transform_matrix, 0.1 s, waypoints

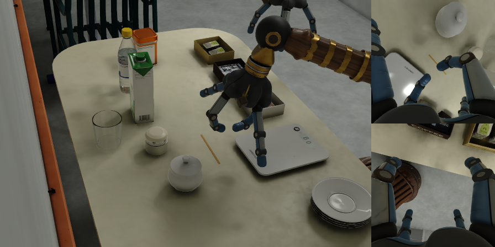R 587 6 123, 1 2 -100, 25 -97 -1, 195, tips 0 -110 179, 109 0 179, 0 109 179, -109 0 179. L 563 598 104, 24 18 -95, 57 77 29, 28, tips 0 25 163, 146 0 158, 0 -22 163, -146 0 158. Camera 276 1533 847, 32 -73 -60, -91 -42 3
right matrix: 0.969 0.247 0.010 0.587 0.247 -0.969 0.015 0.006 0.013 -0.012 -1.000 0.123; gripper: 0.195; thumb: 0.000 -0.110 0.179; index: 0.109 0.000 0.179; middle: 0.000 0.109 0.179; ring: -0.109 0.000 0.179
left matrix: -0.783 0.574 0.237 0.563 0.616 0.767 0.180 0.598 -0.079 0.287 -0.955 0.104; gripper: 0.028; thumb: 0.000 0.025 0.163; index: 0.146 0.000 0.158; middle: 0.000 -0.022 0.163; ring: -0.146 0.000 0.158

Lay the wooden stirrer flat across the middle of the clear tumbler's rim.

right matrix: 0.969 0.247 0.010 0.586 0.246 -0.969 0.017 0.006 0.013 -0.014 -1.000 0.124
left matrix: -0.714 0.694 0.096 0.579 0.700 0.711 0.066 0.600 -0.023 0.114 -0.993 0.080; gripper: 0.021; thumb: 0.000 0.022 0.162; index: 0.145 0.000 0.159; middle: 0.000 -0.020 0.161; ring: -0.145 0.000 0.159
